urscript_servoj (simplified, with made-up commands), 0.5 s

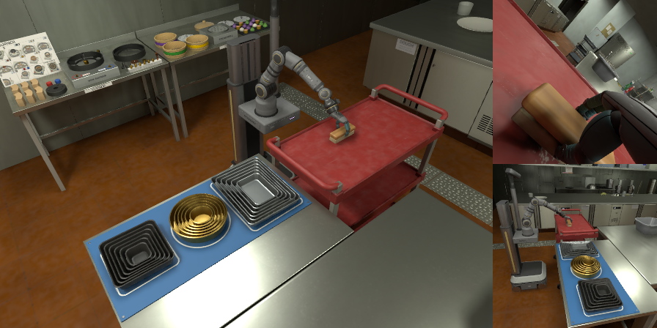R joints -11 20 1 101 -39 16 47, 592 95 894, 18 0 -98, 98 -2 18, 41, tips 12 14 104, 17 67 105, 3 68 105. Torso joints 433. Base. Camera 1547 -1127 1990, -63 41 -66, 57 82 -5
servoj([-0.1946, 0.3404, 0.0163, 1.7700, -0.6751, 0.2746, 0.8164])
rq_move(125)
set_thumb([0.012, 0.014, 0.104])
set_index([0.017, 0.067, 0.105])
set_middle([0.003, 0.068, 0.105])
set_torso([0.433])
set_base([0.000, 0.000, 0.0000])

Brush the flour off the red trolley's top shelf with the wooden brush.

servoj([-0.3093, 0.0557, -0.0638, 2.0798, -0.7489, 0.2807, 0.9213])
rq_move(171)
set_thumb([0.015, 0.050, 0.092])
set_index([0.017, 0.041, 0.098])
set_middle([0.004, 0.055, 0.102])
